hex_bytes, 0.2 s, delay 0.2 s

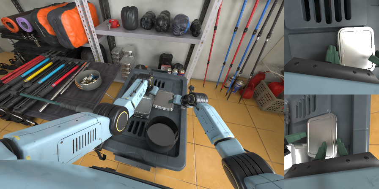R 201 583 456, -30 79 53, 93 37 -4, 34. L 67 586 532, 24 91 34, 84 -3 -53, 0. Camera 1049, 0 74 67, 100 0 0

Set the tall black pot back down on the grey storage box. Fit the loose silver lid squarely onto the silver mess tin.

800800800800800800B1D8158267F5800800800FFF
